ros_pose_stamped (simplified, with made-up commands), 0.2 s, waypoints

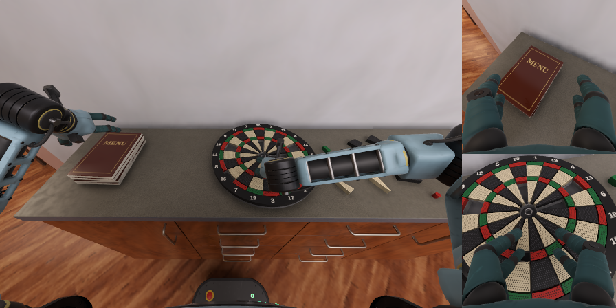R 478 -144 78, 67 -16 -73, -23 -97 0, 49, tips 19 -32 131, 19 32 131, -19 32 131, -19 -32 131. L 510 435 217, 61 35 -71, 50 -87 1, 112, tips 19 66 131, 19 -66 131, -19 -66 131, -19 66 131. Base. Head 0 47. Camera 133 2 519, 68 0 -73, 0 -100 0
right_pose: {position: {x: 0.4784, y: -0.1444, z: 0.0781}, orientation: {x: 0.924, y: -0.109, z: 0.365, w: 0.041}}
right_gripper: {position: 0.0486}
right_thumb: {thumb_x: 0.0186, thumb_y: -0.0323, thumb_z: 0.1310}
right_index: {index_x: 0.0186, index_y: 0.0325, index_z: 0.1312}
right_middle: {middle_x: -0.0186, middle_y: 0.0321, middle_z: 0.1310}
right_ring: {ring_x: -0.0186, ring_y: -0.0322, ring_z: 0.1309}
left_pose: {position: {x: 0.5098, y: 0.4353, z: 0.2175}, orientation: {x: -0.893, y: -0.239, z: -0.370, w: 0.096}}
left_gripper: {position: 0.1117}
left_thumb: {thumb_x: 0.0186, thumb_y: 0.0661, thumb_z: 0.1311}
left_index: {index_x: 0.0186, index_y: -0.0661, index_z: 0.1310}
left_middle: {middle_x: -0.0186, middle_y: -0.0661, middle_z: 0.1310}
left_ring: {ring_x: -0.0186, ring_y: 0.0661, ring_z: 0.1310}
base: {forward: 0.0000, left: 0.0000, turn_left: 0.000}
head: {pan: 0.000, tilt: 0.821}

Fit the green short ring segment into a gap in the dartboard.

right_pose: {position: {x: 0.5135, y: -0.2053, z: 0.0816}, orientation: {x: 0.927, y: -0.057, z: 0.370, w: 0.020}}
right_gripper: {position: 0.0421}
right_thumb: {thumb_x: 0.0186, thumb_y: -0.0303, thumb_z: 0.1310}
right_index: {index_x: 0.0186, index_y: 0.0295, index_z: 0.1312}
right_middle: {middle_x: -0.0186, middle_y: 0.0301, middle_z: 0.1310}
right_ring: {ring_x: -0.0186, ring_y: -0.0302, ring_z: 0.1309}
left_pose: {position: {x: 0.5097, y: 0.4350, z: 0.2177}, orientation: {x: -0.892, y: -0.239, z: -0.370, w: 0.097}}
base: {forward: -0.0001, left: 0.0000, turn_left: 0.000}
